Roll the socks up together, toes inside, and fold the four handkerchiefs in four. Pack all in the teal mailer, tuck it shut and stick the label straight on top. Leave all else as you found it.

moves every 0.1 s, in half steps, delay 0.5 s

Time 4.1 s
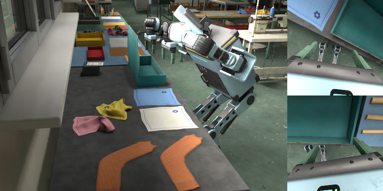C523 R515646798501600500457500590110e540619865 L542638712500600500457500590110e584596648

hold
R500496500 L500496500
R500486500e495500496 L502486501e492510500
R502472499e491494495 L502472501e487510500
R502462499e492486493 L500460500e489498503
R500452500e492478491 L500450500e491486508
R500454500500500500500e493476494 L500456500e496482507
R500464500e497478495 L500464500499500502500e496482505
R500468500e499476498 L500468500e499478504
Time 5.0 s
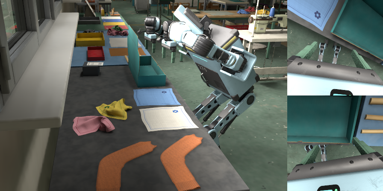C523 R515644798501600500457500590110e540619864 L543636712500600500457500590110e583597648

R500464500e501470498 L500464500e499474504
R500460500e502462499 L500460500e498472506
R500456500e504456499 L500456500e498470508
R500458500e504456499 L500458500e500468506
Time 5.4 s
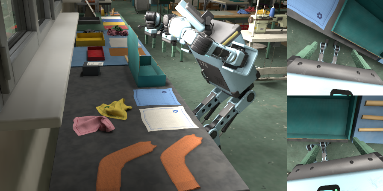C523 R515634799500600500457500590110e538615862 L543626712500600500457500590110e582595649

R500460500e502460499 L500460500e500468506
R498460499e502460499 L500460500e500468506
R498462499e504460501 L500462500e500470506
R500462500e504462501 L500462500e500472506
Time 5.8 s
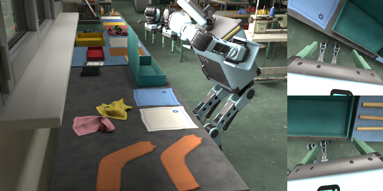C523 R515624799500600500457500590110e538605862 L543616712499600500457500590110e581588650

R500464500e502464501 L500464500e500474506
R500468500e504466501 L500468500e501476504
R501476498e504470501 L498480499501500498500e499482504
Re503480503 Le497494503
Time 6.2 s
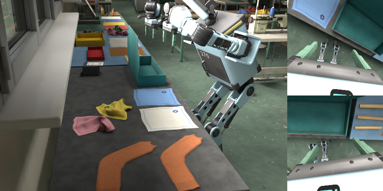C523 R515615799500600500457500590110e538596862 L543607712499600500457500590110e582581651

R498500499
hold
hold
hold
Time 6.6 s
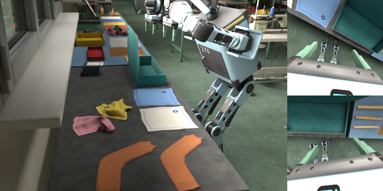C523 R515609799500600500457500590110e539591862 L543601712499600500457499590110e582577652

hold
hold
B500502500
B501504499
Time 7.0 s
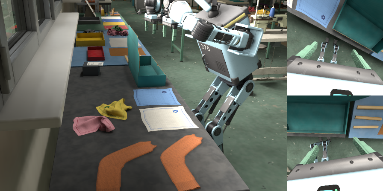C523 R515609798500600500457500590110e539588862 L542601711500600500457500590110e581576652

B502506499
B502507499
B502509499
B502510498
B503512497
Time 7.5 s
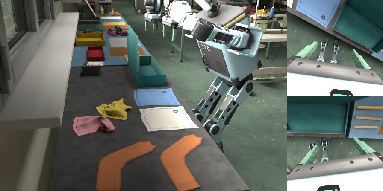C523 R515609798500600500457500590110e539588862 L542601711500600500457500590110e582576652

B503514497
B503516498
B504517498
B505518497
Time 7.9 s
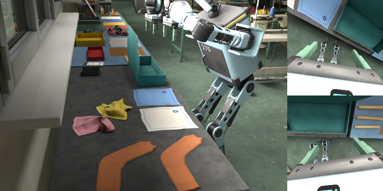C523 R516609796500600500458500591110e540588859 L543601709500600500457500590110e582576649

B505520496
B505522496
B505523496
B505524496
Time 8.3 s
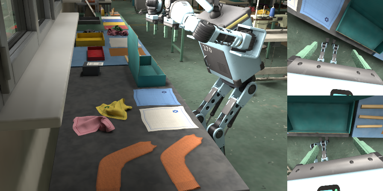C523 R517609791500600500458500591110e542588854 L544601703500600500458500591110e582576644

B506526495
R500500500 B507527495
B507528495
B507530495
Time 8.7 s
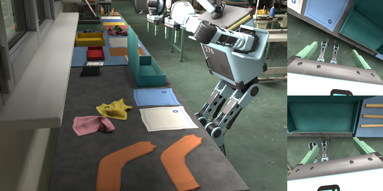C523 R520609782500600500459500591110e546588844 L545600695500600500459500591110e583576633

B507531495
B507532494
B507533494
B508534494
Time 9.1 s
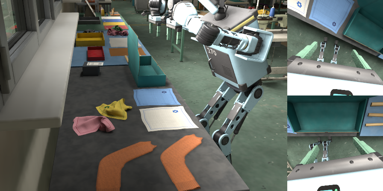C523 R523609772500600500461500592110e550588833 L547600684500600500460500592110e584576623

B508535494
B509536494
B509537494
B509537494
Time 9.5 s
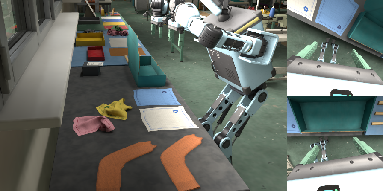C523 R526609761500600500462500593110e554588821 L549600672500600500462500592110e585576610

B509538493
B509539493
B509539493
B509539493
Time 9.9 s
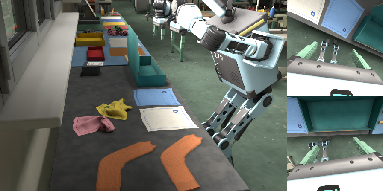C523 R529609749500600500464500593110e558588811 L550600660500600500463500593110e585576599

B509540493
B509540493
B510541493
B510541493
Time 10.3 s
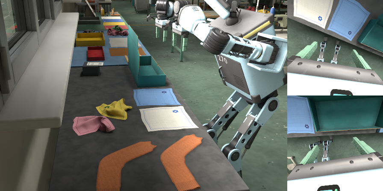C523 R532609735500600500466500594110e562588795 L552600646500600500465500594110e585576583

B510541493
B509541493
B509541493
B510541493
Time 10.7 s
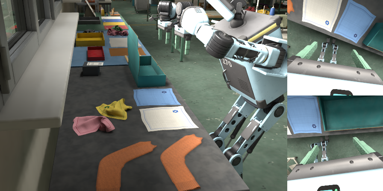C523 R536609717500600500468500595110e568588776 L553600628500600500468500595110e585576563

B510540493
B509540493
B509540493
B509540493
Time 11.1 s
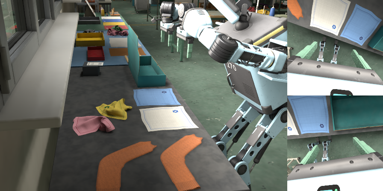C523 R538609704500600500470500595110e571588763 L554600614500600500469500595110e585576550

B509539493
B509538493
B509538493
B509538493
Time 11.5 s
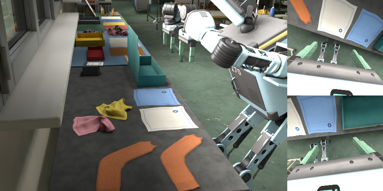C523 R541609688500600500472500596110e575588747 L555601598500600500471500596110e584576534

B509537494
B509535494
B508534494
B508534494
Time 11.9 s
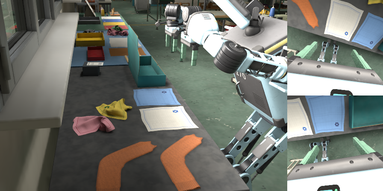C523 R544609671500600500474500597110e579588727 L555600581500600500474500596110e583576514

B508533494
B507532495
B507531495
B507530495
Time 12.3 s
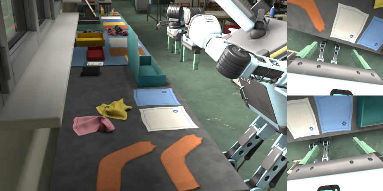C523 R545608657500600500476500597110e582588713 L555600566500600500476500597110e582576499

B507528495
B506527495
B506526495
B506524496
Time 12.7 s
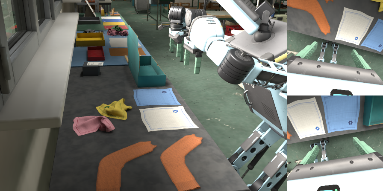C523 R546609644500600500478500597110e584588700 L555600553500600500477500597110e580576486

B505523496
B505521496
B505520496
B504518497
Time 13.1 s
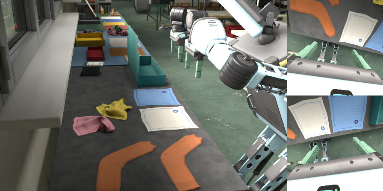C523 R547609633500600500479500598110e586588688 L554600543500600500479500598110e579576475

B503517497
B503515498
B503514498
B503512498
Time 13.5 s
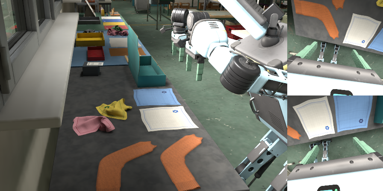C523 R548609626500600500480500598110e587588682 L554600535500600500480500598110e578576468

B503510498
B502509498
B502507499
B501505499
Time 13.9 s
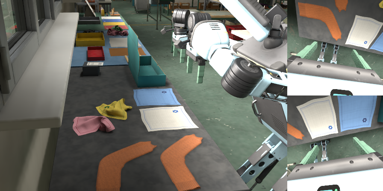C523 R549608619500600500481500598110e588588675 L554600528500600500481500598110e577576461

B501503500
hold
hold
hold
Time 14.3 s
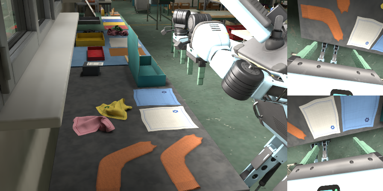C523 R549609615500600500482500598110e588588669 L553600524500600500481500598110e576576456

hold
hold
hold
B501505496
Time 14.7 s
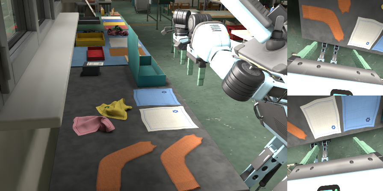C523 R549609613500600500482500598110e588588669 L553600522500600500481500598110e576576455

B501513489
B502522483
B503527479
B503529477
B503528478
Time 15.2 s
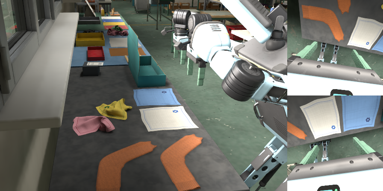C523 R549609614500600500482500598110e589588668 L553600523500600500481500598110e576576455

B503524482
B502517487
B501508493
hold
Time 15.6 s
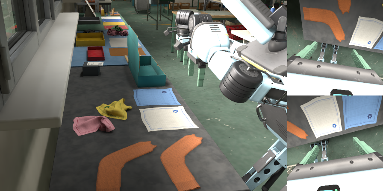C523 R554608609500600500487500599110e597588662 L553600518500600500487500599110e572576450

B500500500
B500501499
B500503497
B500504497
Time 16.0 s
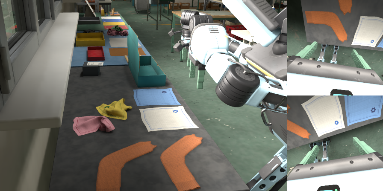C523 R558608605500600500492500600110e602588657 L553600514500600501491499600110e569576446

B501505496
B501506496
B501507495
B500507494
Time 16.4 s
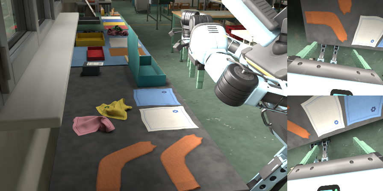C523 R558609606500600500492500600110e603588656 L553600515500600500492500600110e568576446

B500508494
B501508494
B501509493
B501509492
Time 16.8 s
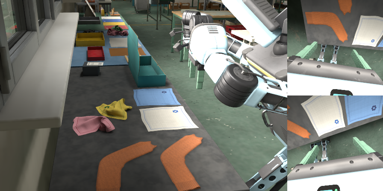C523 R559609605500600500493500600110e605588654 L552600514500600500493500600110e567576444

B501510492
B501510492
B501511492
B501511492
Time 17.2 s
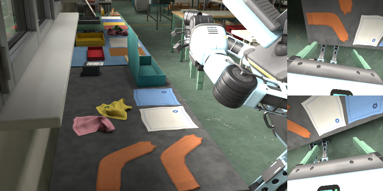C523 R561608603500600500495500600110e607588652 L553600512500600500495500600110e566576443

B501511491
B501510491
B501510492
B501510492
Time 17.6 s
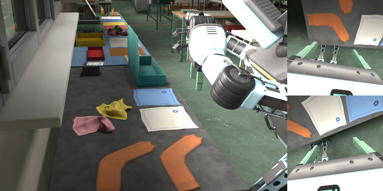C523 R562609601500600500498500600110e610588649 L552600511500600500497500600110e564576441

B501511492
B501510492
B501510492
B501509493
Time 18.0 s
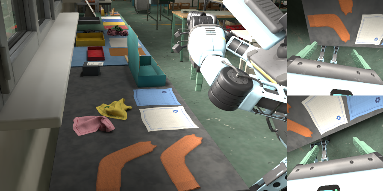C523 R565609599500600500500500600110e614588645 L552600508500600500500500600110e562576438

B501508493
B501508494
B501508494
B501507495
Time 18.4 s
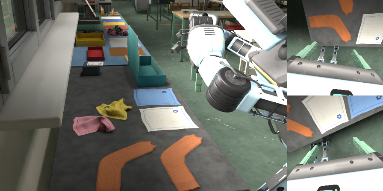C523 R566608596500600500503500600110e617588642 L551600506500600500502500600110e559576436

B500505495
B500505496
B500504497
B501503498
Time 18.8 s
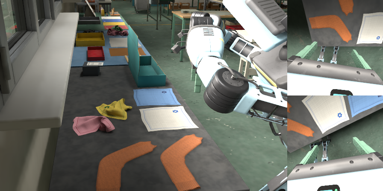C523 R568609595500600500505500600110e619588640 L551600505500600500504500600110e558576435

B501502498
hold
B500501499
hold
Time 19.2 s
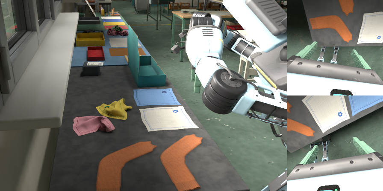C523 R569609594500600500506500600110e621588638 L551600504500600500506500600110e557576434

hold
hold
hold
hold
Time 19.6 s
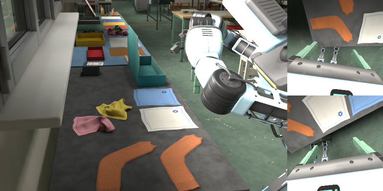C523 R569609593500600500507500600110e621588637 L550600504500600500506500600110e556576433

hold
hold
hold
hold
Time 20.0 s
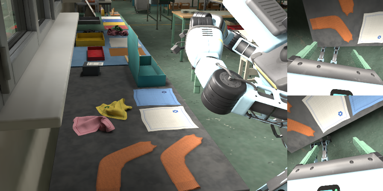C523 R569609593500600500507500600110e621588637 L551600504500600500506500600110e556576433

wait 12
R481514478500504500495 L477516485499498502495e502492480
R463528456500508500490 L453532468499496504490e505486456
R453532447500508500500 L441538458501494504500e507482446
R455532447500508500495 L443538460500494506495e510480453
R457532448500510500500 L446536463500496506500e505496462
R456532450499510502495 L446536463501496504495e498516470
R456532450499508502500 L445538461501496504500e498520470
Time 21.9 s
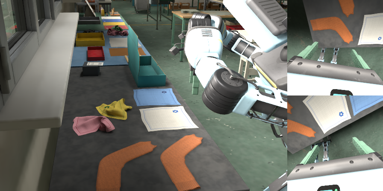C523 R567611590500600500509500600101e619588636 L548603502499600500505500600100e556576432

R454532449500508500495 L445540461498494506495
R457532448500510500500 L445538461498494506500
R457532448499510502495 L445536461498496506495
R456532450499508502500 L445536461500496506500
